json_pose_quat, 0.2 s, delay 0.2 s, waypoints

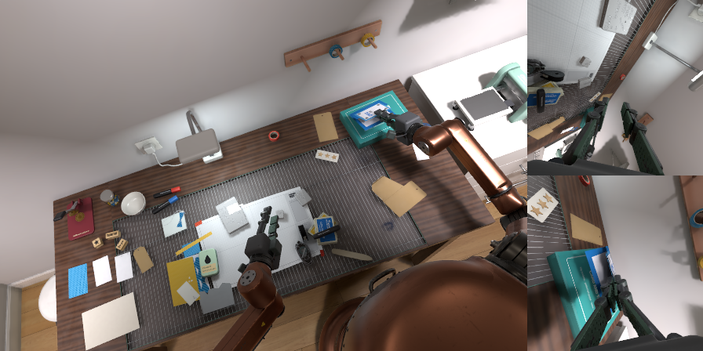R 584 -578 938, 85 -22 -48, 45 -17 88, 0. L 556 2 1032, 57 -65 -50, 64 -3 77, 30. Camera 214 154 2048, 41 -21 -89, -68 -72 -14
{"right": {"position": [0.584, -0.578, 0.938], "rotation": [0.395, 0.693, 0.507, 0.326], "gripper": 0.000}, "left": {"position": [0.556, 0.002, 1.032], "rotation": [0.495, 0.714, 0.492, 0.059], "gripper": 0.030}}

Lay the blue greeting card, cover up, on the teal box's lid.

{"right": {"position": [0.590, -0.616, 0.933], "rotation": [0.428, 0.703, 0.483, 0.298]}, "left": {"rotation": [0.496, 0.714, 0.491, 0.055]}}
